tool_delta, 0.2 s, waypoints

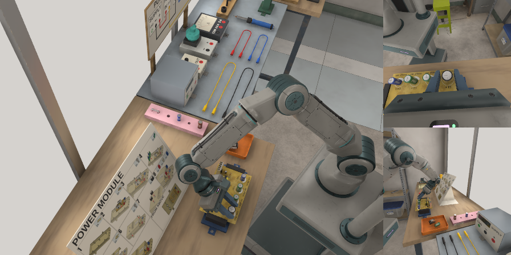R 178 1066 437, 65 71 -26, -37 0 -93, 32. Camera 1140, 4 82 58, 100 -5 0

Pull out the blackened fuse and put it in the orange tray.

R509500483498500503500
